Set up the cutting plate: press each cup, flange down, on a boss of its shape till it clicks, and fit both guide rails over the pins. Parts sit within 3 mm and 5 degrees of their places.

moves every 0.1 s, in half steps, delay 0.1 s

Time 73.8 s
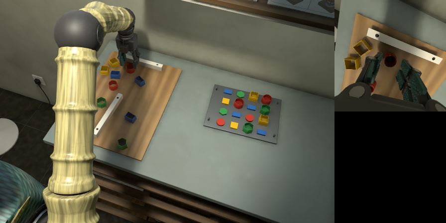C555 R461750497501600500597499474049e447624398

hold
hold
R500512500
R503524501
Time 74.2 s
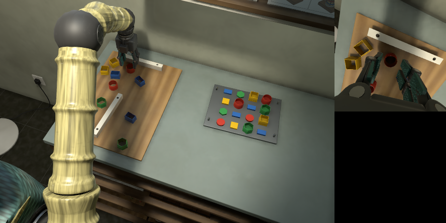C555 R461751497500600500597500474049e447625399

R503532501
R501530502
R497524499
R499516498501500502500
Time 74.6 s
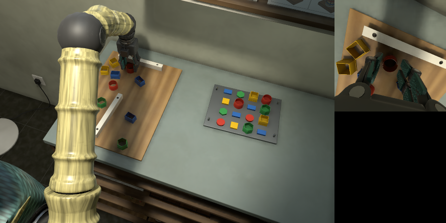C555 R462757498500600500597500474049e448628401

R500508500
hold
R500500500
R499500498500500500488
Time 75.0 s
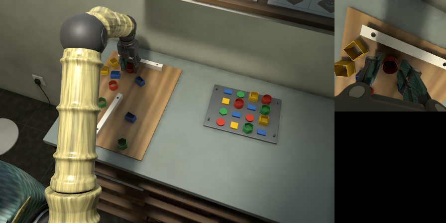C555 R462758498500600500597500474049e449629401

hold
hold
hold
hold
R500492500
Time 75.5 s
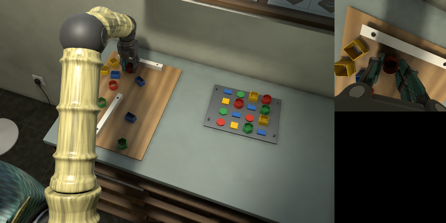C555 R462758497500600500597500474039e449628401

R500484500
R500474500
R502464499
R511460492
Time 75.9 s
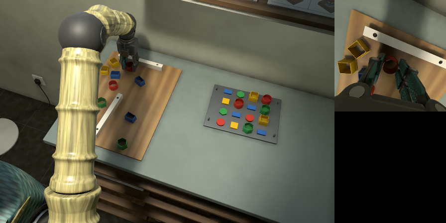C555 R462753498500600500597500474039e448626399

R526462485
R546470475e515476480
R562480467e527476479
R576490459e543478478
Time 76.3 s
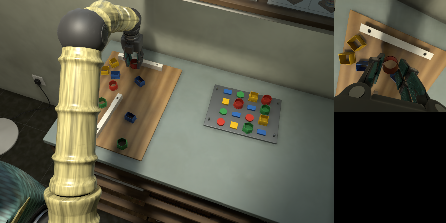C555 R471747492500600500597501474039e452620395

R589492453e553476475
R594496449499502498500e555480474
R594496449e557482473
R592496451e557484473
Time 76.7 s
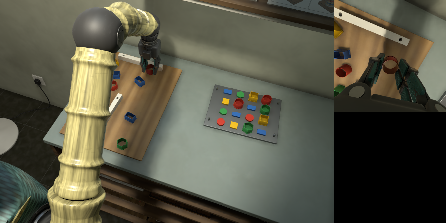C555 R491746482500600500596500473039e465615389

R592496451e555486471
R594498449e555488471
R592496451e555490471
R592496451e555492471
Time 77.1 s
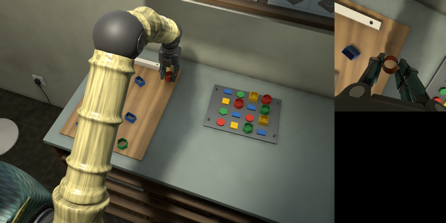C555 R511745471500600500596500473039e477613382

R592498451500502500500e554494470
R595498451
R594498449
R594498449
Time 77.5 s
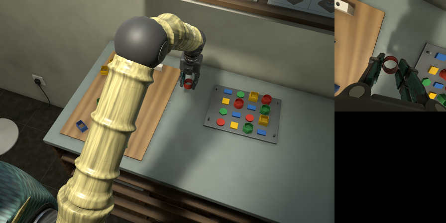C555 R532745460499600500596501472039e490612375

R592496451
R592496451
R592496451
R592498451499502498500
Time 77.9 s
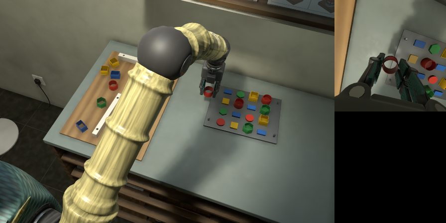C555 R552744449499600500596501472039e502612368

R592502451
R592506451
R591508452
R583510455
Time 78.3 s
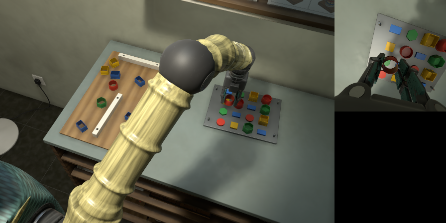C555 R572745438499600500596500472039e514616361

R571512463
R559514469
R548514474
R537510479
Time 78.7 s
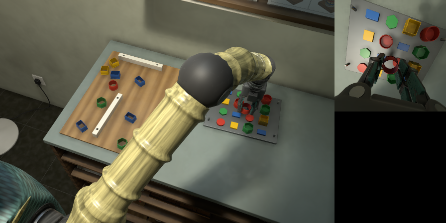C555 R586748431500600500596500472039e522620357

R526508485
R511504492
R502500499
hold
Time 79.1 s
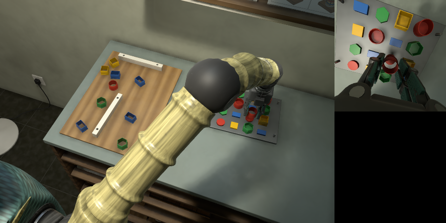C555 R590750429500600500596500472039e524622356

hold
R499510498502502499500
R499520498502502499490
R499524498500502500490
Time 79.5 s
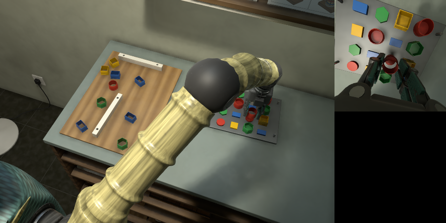C555 R590752429500600500596500471038e525622357

R498522501500500500490
R498516501
R498512501
R497510499
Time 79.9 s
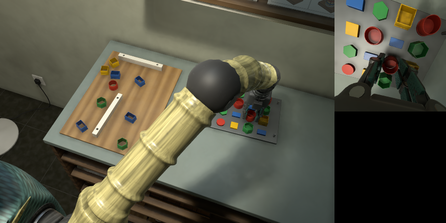C555 R590756429500600500596500471038e526624358

R497510499
R498516501
R500520500
R498524501
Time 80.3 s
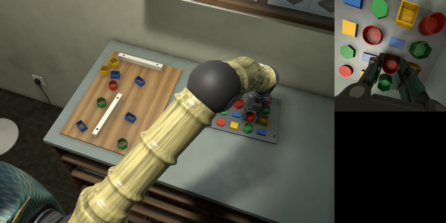C555 R590758429500600500596500471038e527626359

R498532501
hold
R500530500
R500512500
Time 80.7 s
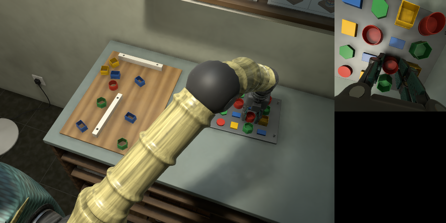C555 R590758429501600501596499471038e526626359

R500496500
R498492501
R498492501
hold
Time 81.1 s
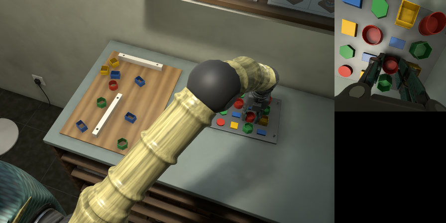C555 R590758429501600500596499471038e526625359

hold
R498492501501500502510
R498492501501502502507
hold
R499500498500500500500
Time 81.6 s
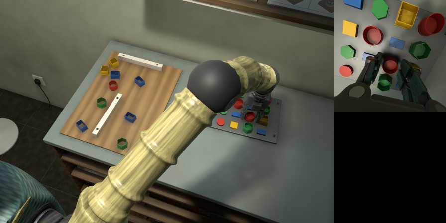C555 R590757429500600500595500470045e526625358

R500498500
R500490500
R497480499
R497472499
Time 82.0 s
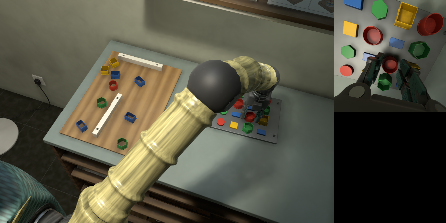C555 R590756429500600500596500471045e526624358

R491466497
R477464494500498500500
R457468491500496500503
R439476486
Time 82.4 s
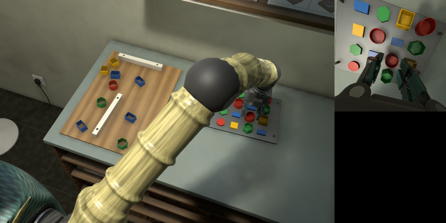C555 R587749428500600501596500471045e522618355

R421484482498496501500
R406488477498492501500
R396492477500492500500
R394492477500494500500
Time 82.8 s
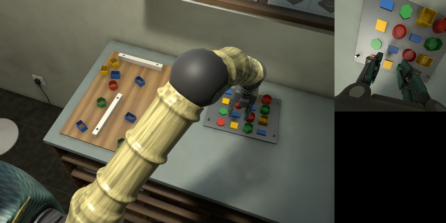C555 R569746424500600500597500476048e512607352

R395494475498494501500
R395496475498492501500
R395498475498492501500
R395496475498492501500
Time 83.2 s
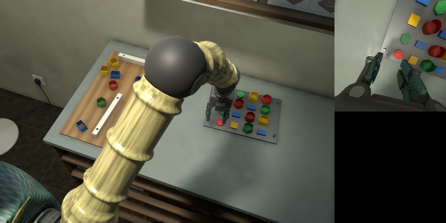C555 R546745419500600500598500480048e500598349

R395496475500492500500
R395498475500494500500
R395498475499494503500
R395498475499492503500
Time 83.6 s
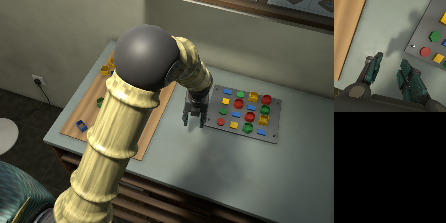C555 R524745413501600500599499486048e487591347

R396496477498492501500
R397496474498494501500
R395498475499494503500
R395502475501492502500
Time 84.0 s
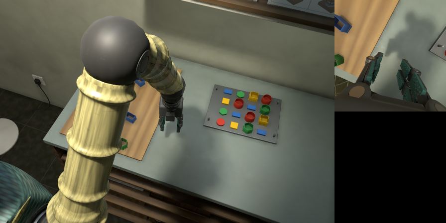C555 R501744408501600500600499491048e474586345

R398504476500492500500
R396506477498492501500
R400508479499494503500
R413512480499494503500
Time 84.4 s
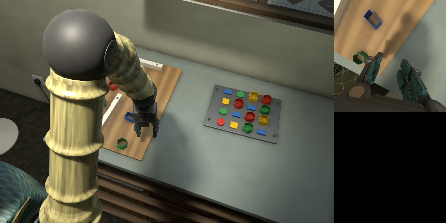C555 R479745403501600500600499497048e461583345

R429514481
R439516486501496502500
R450514491501496502500
R463510492
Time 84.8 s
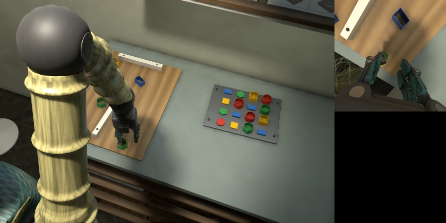C555 R464748399501600500600499500048e453582347

R477506494498498501500
hold
hold
hold
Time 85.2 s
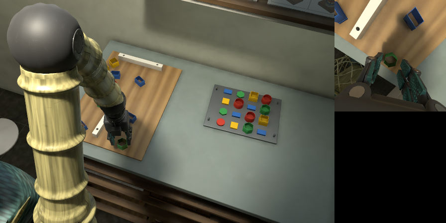C555 R460749398500600500600500501048e452583348

R500500500
R498508501
R498520501500498500500
R500530500500496500500
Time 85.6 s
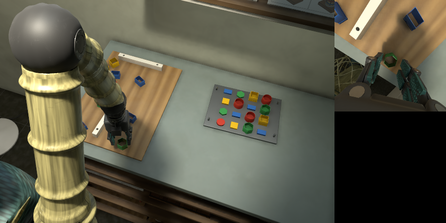C555 R460751398500600500600500501048e452584350

R500532500
R500528500
R500520500
R500512500
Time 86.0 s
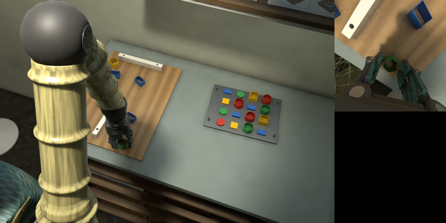C555 R460757398500600500600500503048e453587356

hold
hold
R499500498500500500488
hold
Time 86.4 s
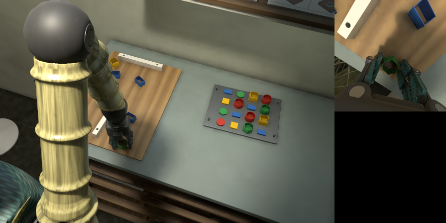C555 R460758398500600500600500503048e454588357

R500500500
hold
R500498500
R500492500
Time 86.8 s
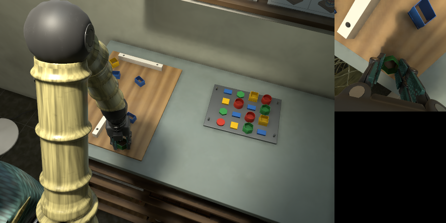C555 R460758398500600500600500503037e454588357

R498484501
R498474501
R503466501
R513460505
